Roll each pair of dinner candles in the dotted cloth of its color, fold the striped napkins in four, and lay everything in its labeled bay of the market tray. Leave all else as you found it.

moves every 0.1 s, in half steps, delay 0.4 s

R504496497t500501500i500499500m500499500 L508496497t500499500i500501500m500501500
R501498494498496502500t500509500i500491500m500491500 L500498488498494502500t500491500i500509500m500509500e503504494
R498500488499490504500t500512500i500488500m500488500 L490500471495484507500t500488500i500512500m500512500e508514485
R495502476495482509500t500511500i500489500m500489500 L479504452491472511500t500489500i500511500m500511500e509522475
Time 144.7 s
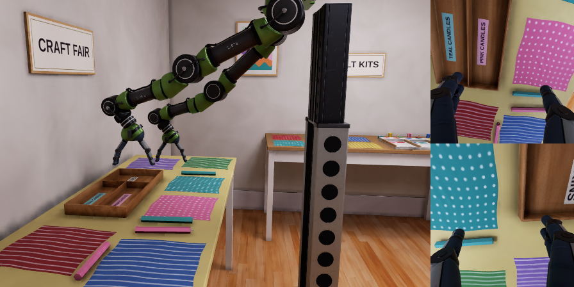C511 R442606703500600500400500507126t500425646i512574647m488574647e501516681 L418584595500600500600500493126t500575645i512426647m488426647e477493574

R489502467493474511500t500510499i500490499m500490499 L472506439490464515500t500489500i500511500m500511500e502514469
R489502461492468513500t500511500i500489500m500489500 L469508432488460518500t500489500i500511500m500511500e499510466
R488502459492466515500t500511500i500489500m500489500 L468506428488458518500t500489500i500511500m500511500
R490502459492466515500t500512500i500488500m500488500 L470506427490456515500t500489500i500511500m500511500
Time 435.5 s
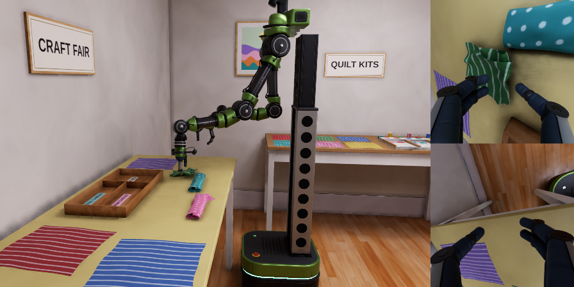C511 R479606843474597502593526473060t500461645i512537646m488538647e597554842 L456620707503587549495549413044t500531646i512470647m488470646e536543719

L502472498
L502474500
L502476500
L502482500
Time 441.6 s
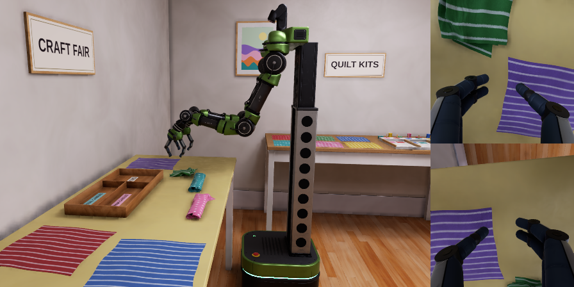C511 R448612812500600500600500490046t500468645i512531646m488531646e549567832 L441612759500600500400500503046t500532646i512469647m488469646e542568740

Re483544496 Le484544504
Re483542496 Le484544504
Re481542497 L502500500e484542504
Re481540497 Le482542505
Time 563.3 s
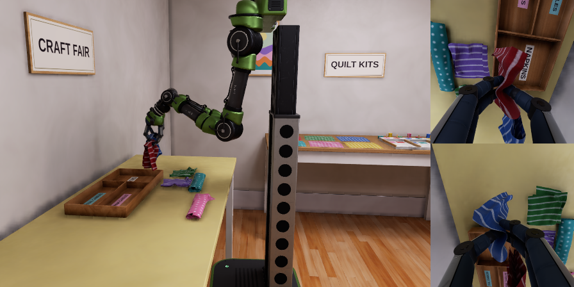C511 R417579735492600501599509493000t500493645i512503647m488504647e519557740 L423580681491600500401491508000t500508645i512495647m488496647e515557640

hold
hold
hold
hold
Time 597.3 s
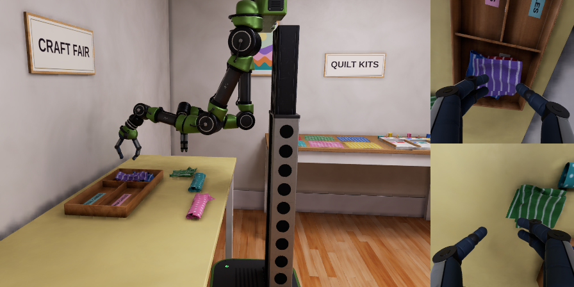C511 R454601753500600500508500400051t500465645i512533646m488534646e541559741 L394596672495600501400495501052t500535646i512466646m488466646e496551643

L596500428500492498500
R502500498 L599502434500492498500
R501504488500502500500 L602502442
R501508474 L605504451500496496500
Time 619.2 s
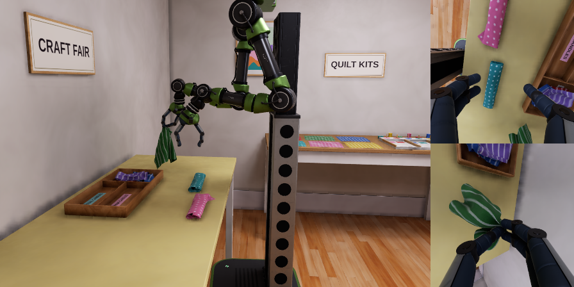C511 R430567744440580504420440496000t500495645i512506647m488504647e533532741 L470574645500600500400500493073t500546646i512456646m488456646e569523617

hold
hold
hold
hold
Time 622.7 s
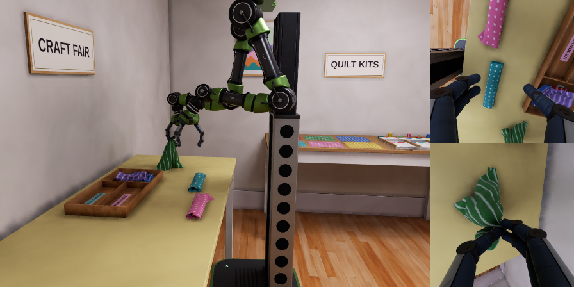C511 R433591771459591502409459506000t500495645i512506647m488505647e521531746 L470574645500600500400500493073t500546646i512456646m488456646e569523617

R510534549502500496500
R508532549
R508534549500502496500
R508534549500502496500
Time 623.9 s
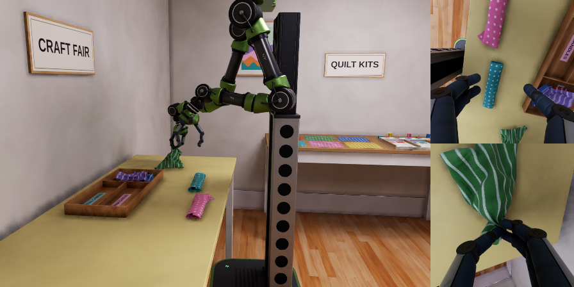C511 R436609797467594502406467506000t500495645i512506647m488505647e510527757 L470574646500600500400500493073t500546646i512456646m488456646e569523616

hold
hold
R502498500
hold
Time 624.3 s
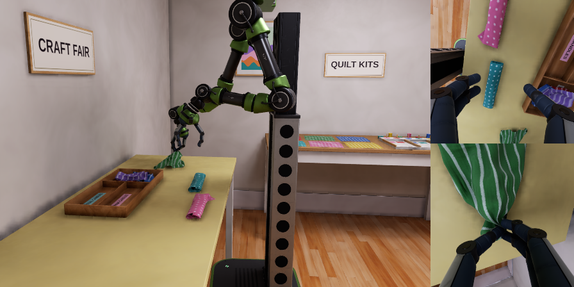C511 R437614803469595502405468506000t500495645i512506647m488505647e506525760 L470574646500600500400500493073t500546646i512456646m488456646e569523616

hold
hold
hold
hold
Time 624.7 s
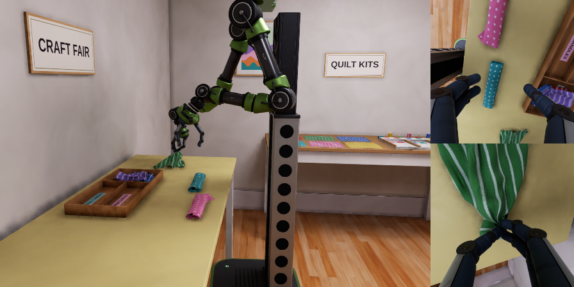C511 R437615805469595502405469506000t500495645i512506647m488505647e505525761 L470574646500600500400500493073t500546646i512456646m488456646e569523616

hold
hold
R502498498
R500498496 B500499500
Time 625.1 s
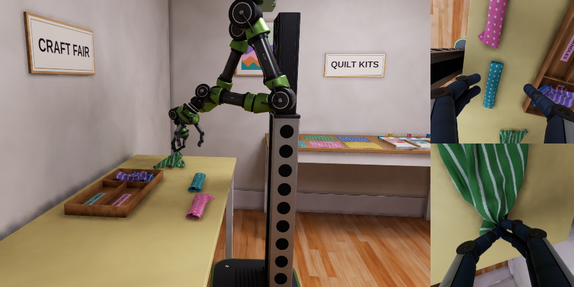C511 R437615805469595502405469506000t500495645i512506647m488505647e505525761 L470574646500600500400500493073t500546646i512456646m488456646e569523616

R499498492 B499497500
R499500490 B499496500
R499500490 B499495500
R499500488 B499494500
R496498484 B498493500
R496498480 B498493499
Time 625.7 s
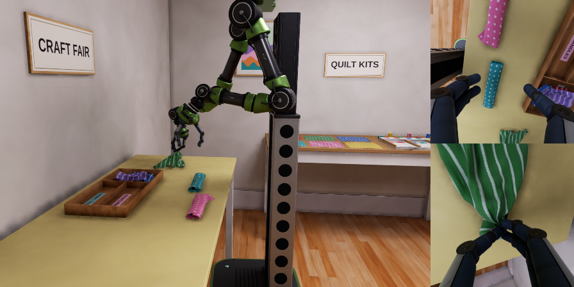C511 R437615805469595502405469506000t500495645i512506647m488505647e506525761 L470574646500600500400500493073t500546646i512456646m488456646e569523617

R495498478 B498492499
R495498476 B498491500
R495498474 B497490500
R493500473 B497489500
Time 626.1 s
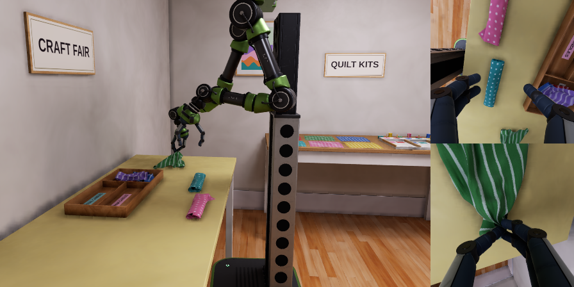C511 R437615805469595502405469506000t500495645i512506647m488505647e506525763 L471574648500600500400500493073t500546646i512456646m488456646e570523619

R493500473 B497489499
R492498471 B497488499
R492498469 B497487499
R490498465 B497486500
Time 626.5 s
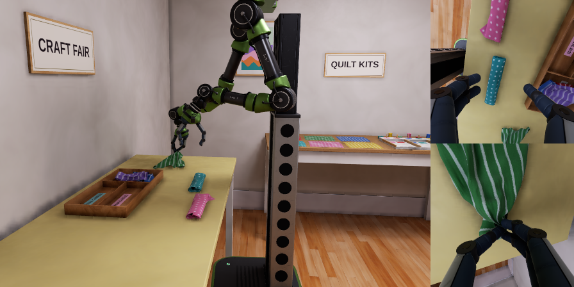C511 R437615805469595502405469506000t500495645i512506647m488505647e508525765 L472574652500600500400500493073t500546646i512456646m488456646e571523623

R490500465 B497486500
R489498463 B496486500
R491498463 B496485499
R491498461500498500500 B496484499
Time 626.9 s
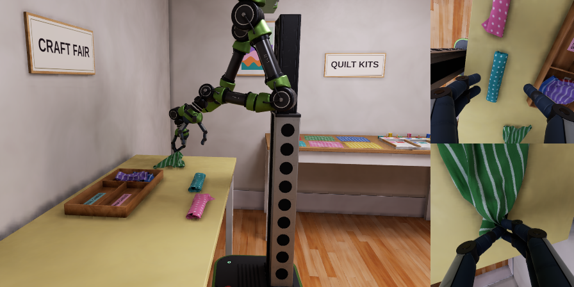C511 R437615805469595502405469506000t500495645i512506647m488505647e510526768 L474574658500600500400500493073t500546646i512456646m488456646e572523628

R489498461 B496484500
R489500459 B496484500
R489500459 B496484499
R489500457 B496483499
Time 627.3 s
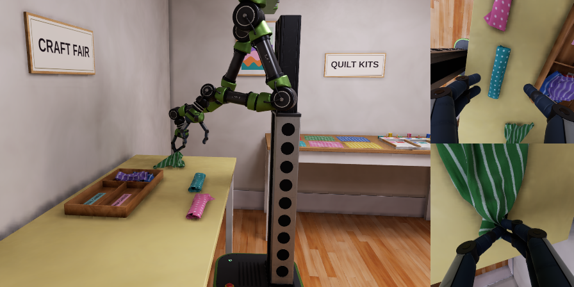C511 R437615805469595502405469506000t500495645i512506647m488505647e512526772 L475574664500600500400500493073t500546646i512456646m488456646e574523634

R487498457 B496483500
R489498457 B496483500
R489498457 B496483499
R489498457 B496483499
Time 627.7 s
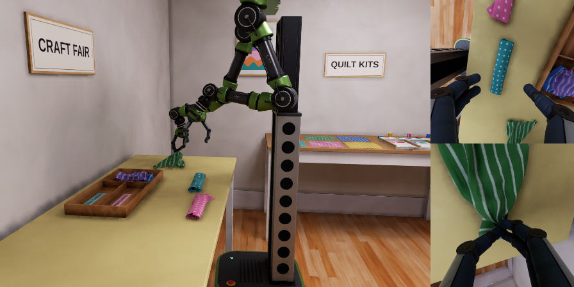C511 R437615806469595502405469506000t500495645i512506647m488505647e514527779 L478574672500600500400500493073t500546646i512456646m488456646e576523643

R489498457 B496483499
R489498459 B496484500
R489498459 B496484500
R489498459 B496484499
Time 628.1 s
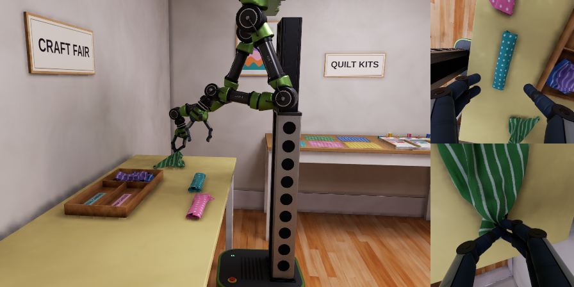C511 R437615806469595502405469506000t500495645i512506647m488505647e516527782 L480574678500600500400500493073t500546646i512456646m488456646e578523648

R489498459 B496484499
R489498461 B496485499
R489498463 B497485500
R489498463 B497485500
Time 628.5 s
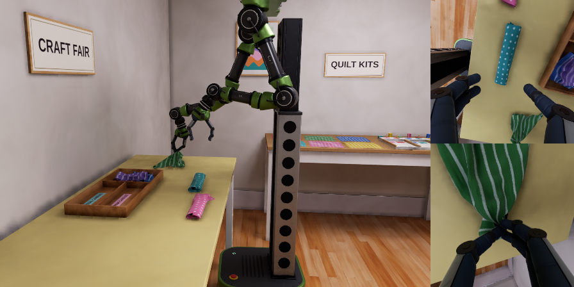C511 R437615806469595502405469506000t500495645i512506647m488505647e517526789 L482574686500600500400500494073t500546646i512456646m488456646e581523657

R489500463 B497486500
R489500465 B496487499
R492498467 B497487499
R492498469 B497488499
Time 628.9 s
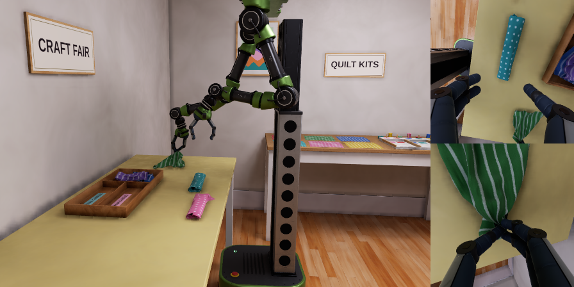C511 R437615806469595502405469506000t500495645i512506647m488505647e518526794 L484574693500600500400500494073t500546646i512456646m488456646e582523664

R492498473 B497489500
R492498473500498500500 B497489500
R495498474 B498490500
R495498476 B498491500
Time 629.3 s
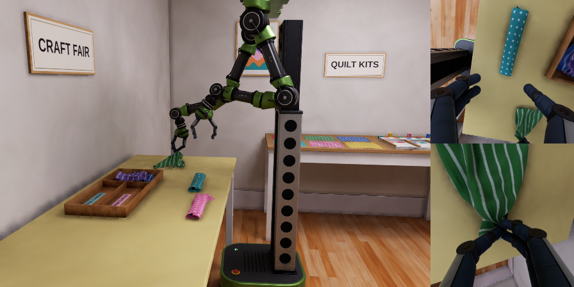C511 R437615806469595502405469506000t500495645i512506647m488505647e518525798 L485574699500600500400500494073t500546646i512456646m488456646e584523669

R495500478 B498492500
R495498480 B498493499
R496498484 B498494499
R498498486 B499495500
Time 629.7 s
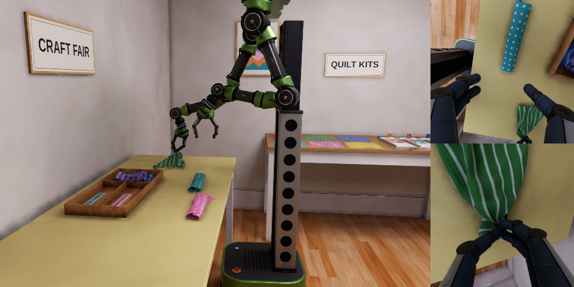C511 R437615806469595502405469506000t500495645i512506647m488505647e518525800 L487574703500600500400500494073t500546646i512456646m488456646e585523673

R498498488 B499495500
R499500490 B499496500
R499500492
B500499500
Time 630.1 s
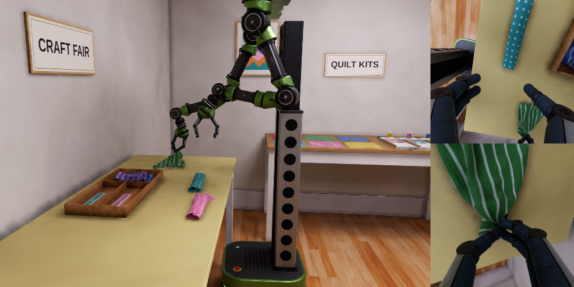C511 R437615806469595502405469506000t500495645i512506647m488505647e518524802 L488574706500600500400500494073t500546646i512456646m488456646e586523675

hold
hold
hold
L502502500
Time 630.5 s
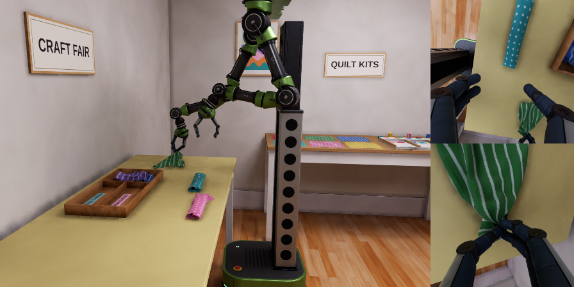C511 R437615805469595502405469506000t500495645i512506647m488505647e518524803 L488574708500600500400500494073t500546646i512456646m488456646e586523677

R502496500e506514499 L502512500e500512500
Re510528501 L502522500e500524500
R502498500e514542500 L502532500e498536500
Re514544500 L502534500e498538500
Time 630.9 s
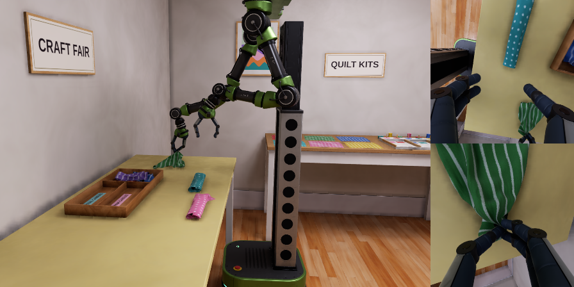C511 R437615805469595502405469506000t500495645i512506647m488505647e518524803 L488574708500600500400500494073t500546646i512456646m488456646e586523677

Re510540501 L502534500e498536500
R502500500e508532499 L502526502e498530500
Re504520499 L502516502e498518500
hold
